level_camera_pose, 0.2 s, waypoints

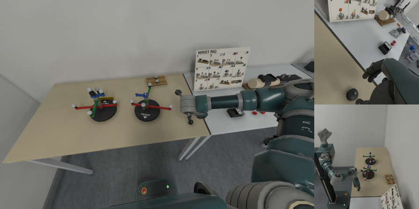R 219 557 341, 0 100 1, 90 -1 44, 45, tips 15 17 125, 24 77 126, 6 77 125, -10 40 66, -22 40 59. Base. Head -8 52. Camera 633, 0 79 61, 100 0 0
R555639335500600501590499544045t500500500i500500500m500500500r500500500l500500500 B500500500 E500500

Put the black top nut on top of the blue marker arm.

R555643335500600501590499544045t499500500l500500499
